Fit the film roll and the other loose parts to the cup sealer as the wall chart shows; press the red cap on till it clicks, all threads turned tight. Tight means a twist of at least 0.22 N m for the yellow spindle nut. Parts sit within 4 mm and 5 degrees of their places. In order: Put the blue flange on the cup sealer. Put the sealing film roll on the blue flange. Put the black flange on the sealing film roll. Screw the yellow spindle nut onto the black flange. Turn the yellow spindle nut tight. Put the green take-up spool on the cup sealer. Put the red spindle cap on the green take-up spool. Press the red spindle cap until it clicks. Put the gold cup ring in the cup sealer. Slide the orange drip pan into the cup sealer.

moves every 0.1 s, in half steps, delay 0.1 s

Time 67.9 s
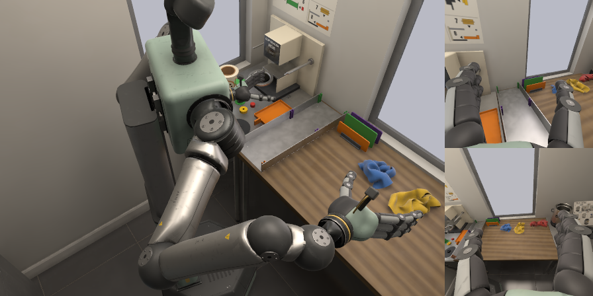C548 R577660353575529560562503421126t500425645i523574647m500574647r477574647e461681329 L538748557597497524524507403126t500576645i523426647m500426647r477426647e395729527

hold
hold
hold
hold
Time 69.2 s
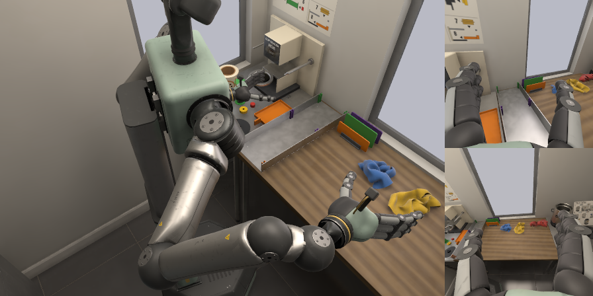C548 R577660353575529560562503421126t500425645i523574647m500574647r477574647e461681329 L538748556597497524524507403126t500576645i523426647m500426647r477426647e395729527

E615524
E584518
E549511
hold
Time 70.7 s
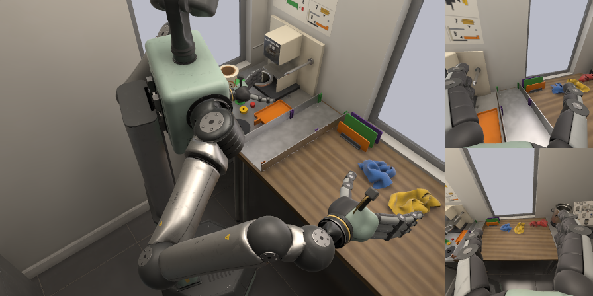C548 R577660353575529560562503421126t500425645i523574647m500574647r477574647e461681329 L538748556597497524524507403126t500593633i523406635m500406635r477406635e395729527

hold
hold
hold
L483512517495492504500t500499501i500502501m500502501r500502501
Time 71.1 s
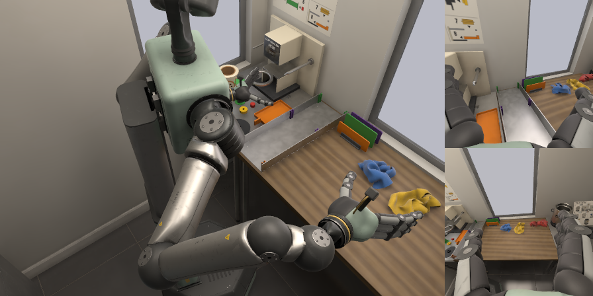C548 R577660353575529560562503421126t500425645i523574647m500574647r477574647e461681329 L538748556597497524524507403126t500601625i523398629m500398629r477398629e395729527

L463524532488484508500t500496505i500506504m500506504r500506504
L445534543483478512500t500492507i500510505m500510505r500510505
L435540550482474515500t500489509i500511507m500511507r500511507
L431542556480472516500t500488509i500511507m500511507r500511507
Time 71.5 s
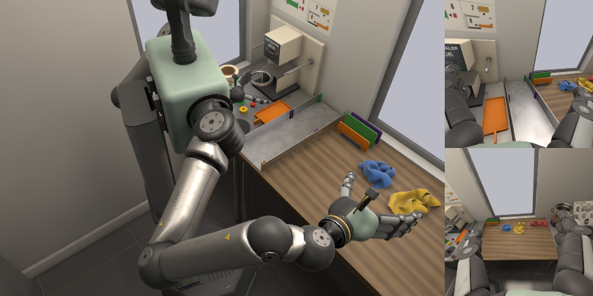C548 R577660353575529560562503421126t500425645i523574647m500574647r477574647e461681329 L527755565592508538538500408126t500595631i523408635m500408635r477408635e391725520

L431544556480470516500t500490508i500511508m500511508r500511508
L431544558481470517500t500490508i500511508m500511508r500511508
L433544557481472517500t500490507i500512507m500512507r500512507
L433544557478470516500t500489507i500512505m500512505r500512505
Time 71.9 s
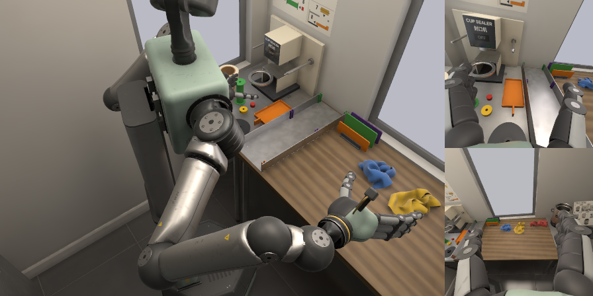C548 R577660353575529560562503421126t500425645i523574647m500574647r477574647e461681329 L513763576582524553555493417126t500585639i523419643m500419643r477419643e388722514

L433544557478470516500t500488505i500512503m500512503r500512503
L433544557480470516500t500488503i500510501m500510501r500510501e496494495
L433544557481472517500t500491501i500510500m500510500r500510500e497498503
L433544557479472518500i500510500m500510500r500510500e500502506
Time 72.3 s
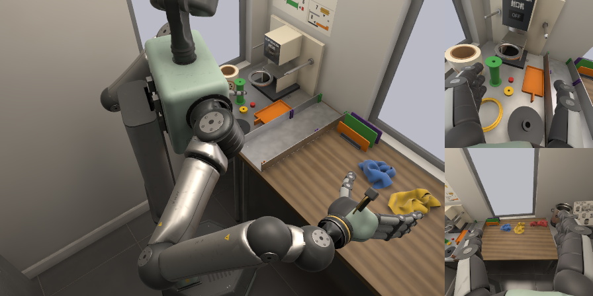C548 R577660353575529560562503421126t500425645i523574647m500574647r477574647e461681329 L496774589563543565575489435117t500570645i523435647m500435647r477435647e386719512

L434544559478470516500t500496500i500510500m500510500r500510500e503506509
L434544559480470516500t500493500i500505500m500505500r500505500e505508515
L436544559481472517500t500490500i500504500m500504500r500504500e507510521
L436544559481472517500t500490499e507510527
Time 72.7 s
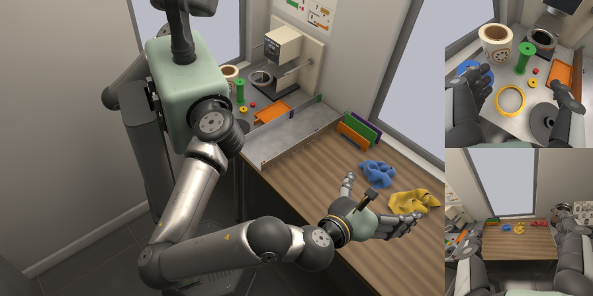C548 R577660353575529560562503421126t500425645i523574647m500574647r477574647e461681329 L481784602542560568588491454102t500563646i523444647m500444647r477444647e387721515

L434544559479470518500t500499500i500503500m500503500r500503500e509512533
L433544557478470516500t500490501i500509500m500509500r500509500e511512537
L439542555480474516500t500500499i500501500m500501500r500501500e514516533
L449534548484478514500t500497499e524526515
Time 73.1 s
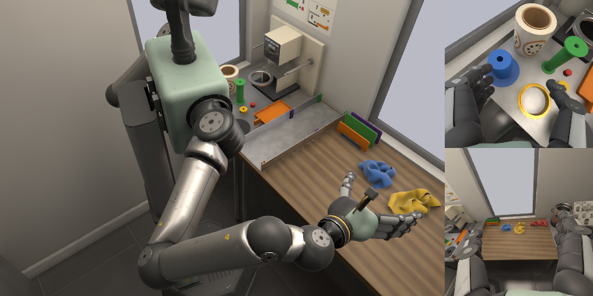C548 R577660353575529560562503421126t500425645i523574647m500574647r477574647e461681329 L466794614519574565597497475089t500556646i523450647m500450647r477450647e389723522

L463524534489482510500e530532496
L481514517493490505500i500498500m500498500r500498500e523522492
hold
hold
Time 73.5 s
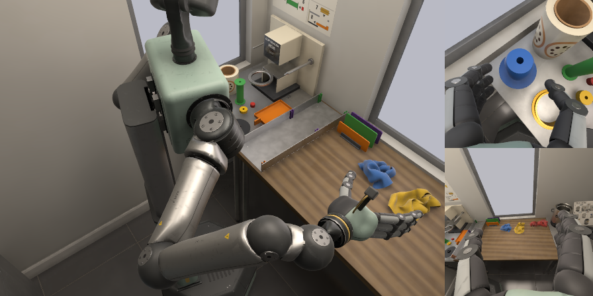C548 R577660353575529560562503421126t500425645i523574647m500574647r477574647e461681329 L461797619511578562599500484092t500556645i523446647m500446647r477446647e394728522

hold
L499500503
hold
L501504504
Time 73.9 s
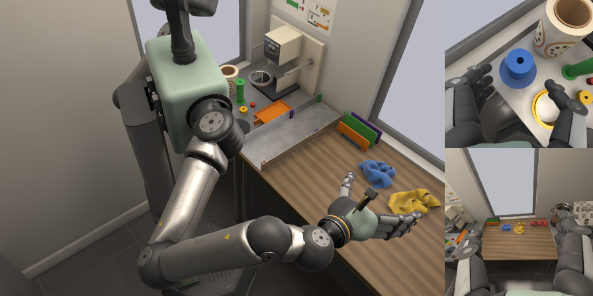C548 R577660353575529560562503421126t500425645i523574647m500574647r477574647e461681329 L461797619511578562599500484092t500556645i523446647m500446647r477446647e394728522

L503516514
L504530524
L507538532
L506542534
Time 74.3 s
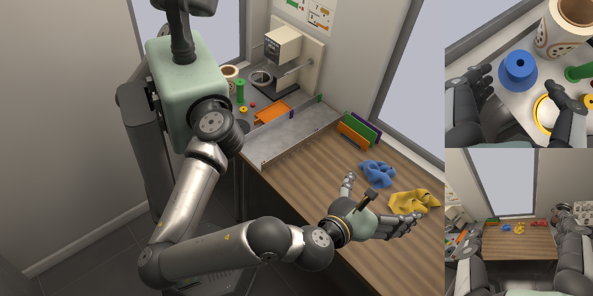C548 R577660353575529560562503421126t500425645i523574647m500574647r477574647e461681329 L462803623511578562599500484092t500556645i523446647m500446647r477446647e397730525

L506544536e522514533
L506544534t500497500i500501500m500501500r500501500
L502538531t500494500i500505500m500505500r500505500
L502528523500502500500t500491500i500508500m500508500r500508500
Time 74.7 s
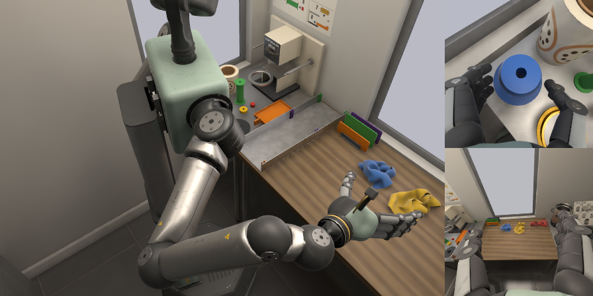C548 R577660353575529560562503421126t500425645i523574647m500574647r477574647e461681329 L462812630511578562599500484088t500554645i523448647m500448647r477448647e402734531

L502514512t500489500i500511500m500511500r500511500
Li500511500m500511500r500511500
Lt500494500i500511500m500511500r500511500
L500500500t500504500i500499500m500499500r500499500
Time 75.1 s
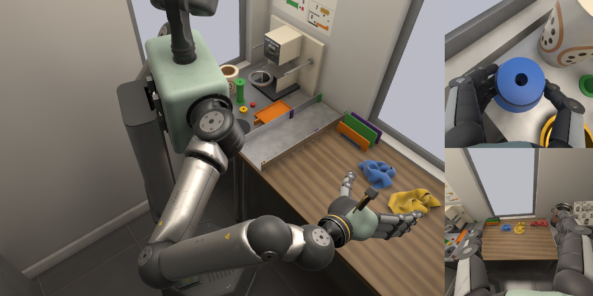C548 R577660353575529560562503421126t500425645i523574647m500574647r477574647e461681329 L463814632511578562598500483069t500545645i523460647m500459647r477460647e403734532

Lt500492500i500503500m500504500r500503500
Lt500479498i500508499m500510499r500508499
Lt500473495i500513498m500515498r500513498
L501496502m500516497
L500478500501500502500t500470493i500518497m500524496r500520497
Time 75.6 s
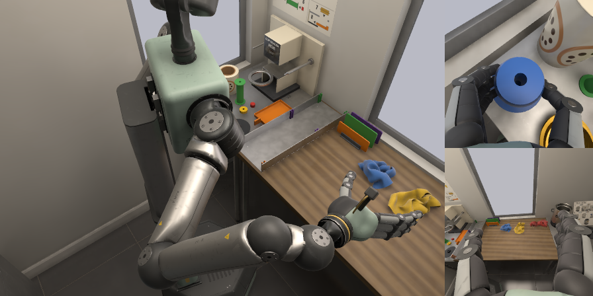C548 R577660353575529560562503421126t500425645i523574647m500574647r477574647e461681329 L463814632511578562599500483066t500542645i523462647m500458647r477462647e403734532

L498458494503502501500
L497446480511510502500e460472482
L494444464520518503500r500518497
L493452456525524504500
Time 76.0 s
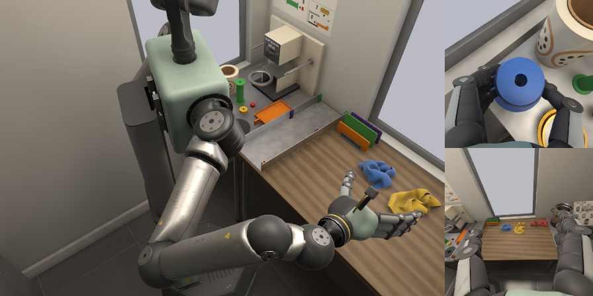C548 R577660353575529560562503421126t500425645i523574647m500574647r477574647e461681329 L463805629513575565597503478065t500542645i523464646m500460647r477463647e396729528

L494464453525524506500
L502470459528524507500
L510474463528524507500t500471493i500515497m500522496r500517497
L519476470527526505500e483482483
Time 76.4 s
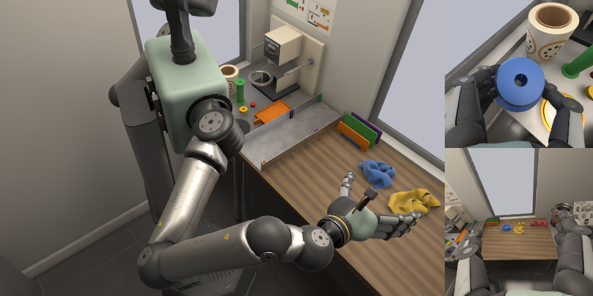C548 R577660353575529560562503421126t500425645i523574647m500574647r477574647e461681329 L463797619523561575591513461065t500543645i523464646m500460647r477463647e389723520

L526478476527526505500
L529478481527526505500
L534480482525524506500
L536480483525524506500
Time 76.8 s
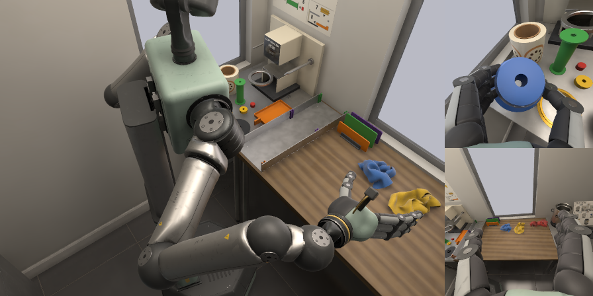C548 R577660353575529560562503421126t500425645i523574647m500574647r477574647e461681329 L469791614536547581582526448065t500543645i523464646m500460647r477463647e387721518

L539480484527524505500
L538480487527526505500
L539480484527526505500
L537480485527526505500
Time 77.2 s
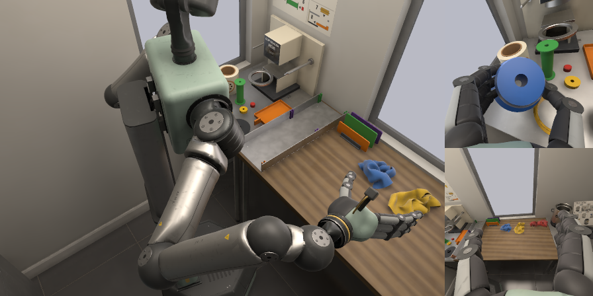C548 R577660353575529560562503421126t500425645i523574647m500574647r477574647e461681329 L477787610550533580570541441065t500543645i523464646m500460647r477463647e388722520

L538478487525524506500
L540478486525524506500
L537480485527526505500e499496532
L537480485527526505500
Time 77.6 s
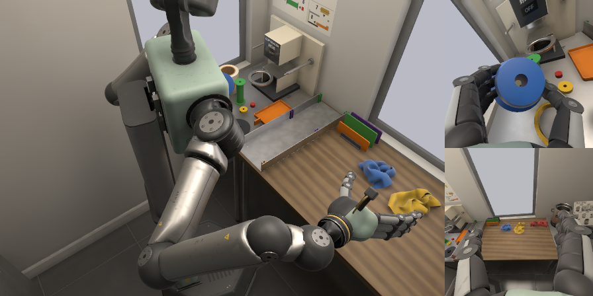C548 R577660353575529560562503421126t500425645i523574647m500574647r477574647e461681329 L486782606563519575556555439065t500543645i523464646m500460647r477464647e388721525

L536480487525524506500
L540478486525526506500
L538478487527526505500
L538478487527526505500
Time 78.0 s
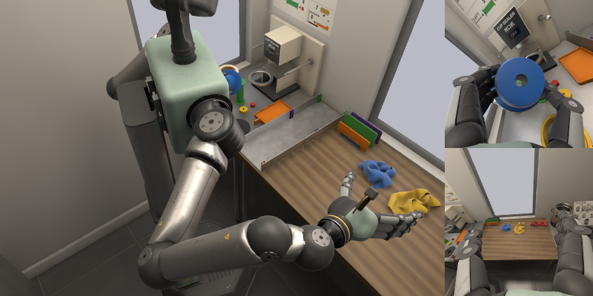C548 R577660353575529560562503421126t500425645i523574647m500574647r477574647e461681329 L494777603576509564542570442065t500543645i523464646m500460647r477464647e388720532

L538478487525526506500
L538480487525524506500
L538480489527524505500
L543480489527526505500
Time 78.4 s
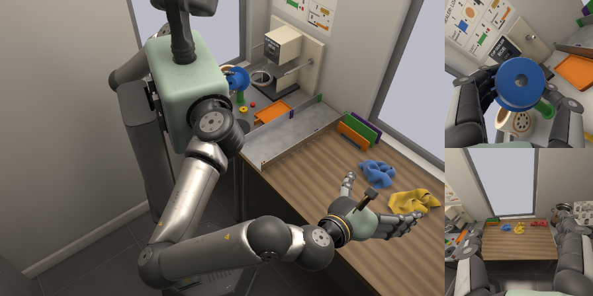C548 R577660353575529560562503421126t500425645i523574647m500574647r477574647e461681329 L503772599587501550528582451065t500543645i523464646m500460647r477464647e389719542

L548484492525526506500
L552490497525526506500
L558496501527526505500
L565502505527524505500
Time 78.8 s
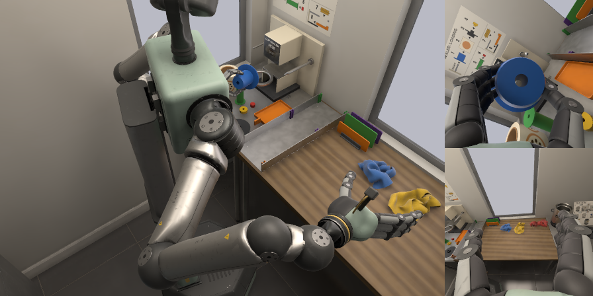C548 R577660353575529560562503421126t500425645i523574647m500574647r477574647e461681329 L513769597595496532516592464065t500543645i523464646m500460647r477464647e394718554

L571506509525524506500
L576510511525526506500e562506567
L579514514525526506500e570508567
L583518518526524508500
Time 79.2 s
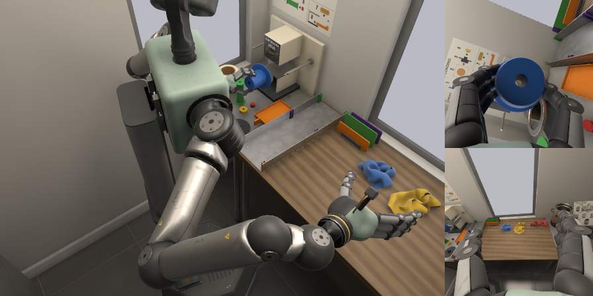C548 R577660353575529560562503421126t500425645i523574647m500574647r477574647e461681329 L529771599599496512507598481065t500543645i523465646m500460647r477464647e408721568

L583518518526524508500
L569514516521520505500
L551512512514514504500i500514498m500520497r500515497
L523506505507508502500
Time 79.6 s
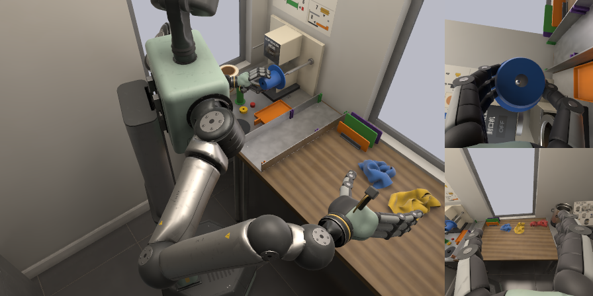C548 R577660354575529560562503421126t500425645i523574647m500574647r477574647e461681329 L546775602600499496501600497065t500543645i523465646m500460647r477464647e422723576

hold
hold
hold
hold
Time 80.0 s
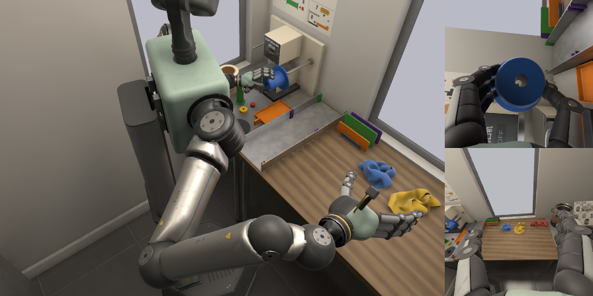C548 R577660353575529560562503421126t500425645i523574647m500574647r477574647e461681329 L548776602600500493500600500065t500543645i523465646m500460647r477464647e423723577

hold
hold
hold
L499498498
hold
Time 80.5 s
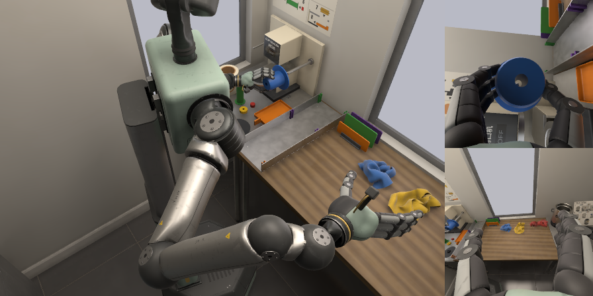C548 R577660353575529560562503421126t500425645i523574647m500574647r477574647e461681329 L548776602600500493500600499065t500543645i523465646m500460647r477464647e423723577

L497498499
L497498499
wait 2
L515496512501496502500
L529494522499492503500
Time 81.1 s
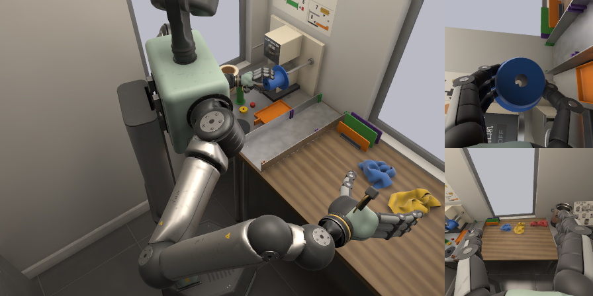C548 R577660353575529560562503421126t500425645i523574647m500574647r477574647e461681329 L548776602600500494500600499065t500543645i523465646m500460647r477464647e424723577

L533496522
L531500521500498500500
L529498522
L528498520
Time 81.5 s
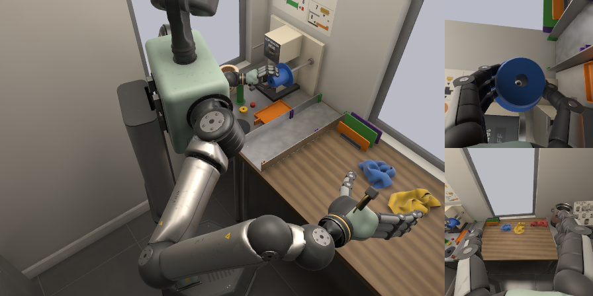C548 R577660353575529560562503421126t500425645i523574647m500574647r477574647e461681329 L554775607600501497499600499065t500543645i523465646m500460647r477464647e428725577

L535498526
L543498532
L551498535
L556498540
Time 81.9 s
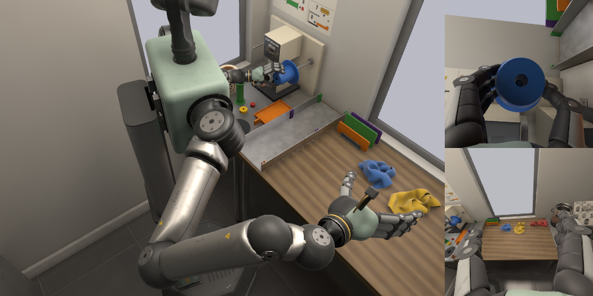C548 R577660353575529560562503421126t500425645i523574647m500574647r477574647e461681329 L564775614600501497499600499065t500543645i523465646m500460647r477464647e441727579

L556498540
L556498538
L550498533
L541498526
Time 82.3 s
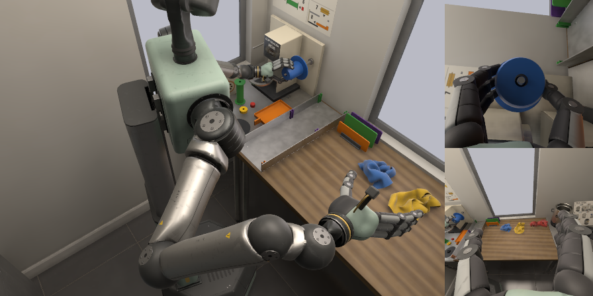C548 R577660354575529560562503421126t500425645i523574647m500574647r477574647e461681329 L574775622600500497500600499065t500543645i523465646m500460647r477464647e453727580

L522498514
L505498502
hold
hold
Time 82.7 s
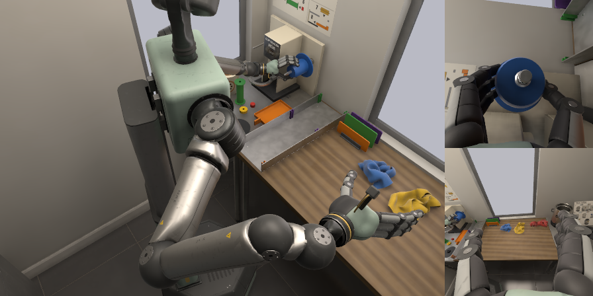C548 R577660354575529560562503421126t500425645i523574647m500574647r477574647e461681329 L580775626600501498499600499065t500543645i523465646m500460647r477464647e461727580

Lt500478497i500510499m500515498r500512498
Lt500492500i500503500m500505500r500504500
L501498497497500499500t500501500i500499500m500499500r500499500
hold
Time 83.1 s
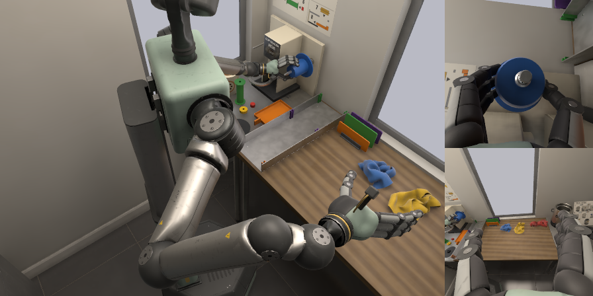C548 R577660354575529560562503421126t500425645i523574647m500574647r477574647e461681329 L580775626600500498499600498068t500545645i523464647m500459647r477463647e461727580

L499498498500500500500i500499500m500499500r500499500
Lt500501500i500499500
L497498499t500502500i500497500m500497500r500497500
L493498498m500498500
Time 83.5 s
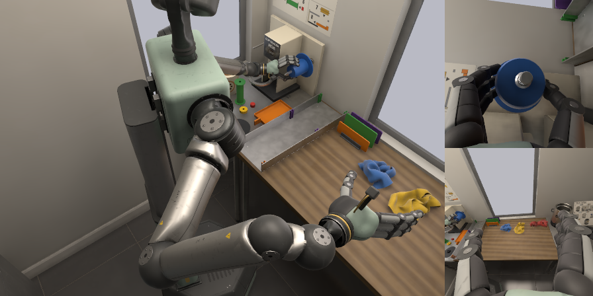C548 R577660354575529560562503421126t500425645i523574647m500574647r477574647e461681329 L580775626600501498499600498071t500546645i523463647m500458647r477461647e462727580

L471498495t500505500i500493500m500495500r500492500
L442498493498498501500t500507500i500489500m500493500r500490500
L414498492494496500500t500510500i500487500m500490500r500488500
L398496494489496500500t500501500i500497500m500499500r500499500
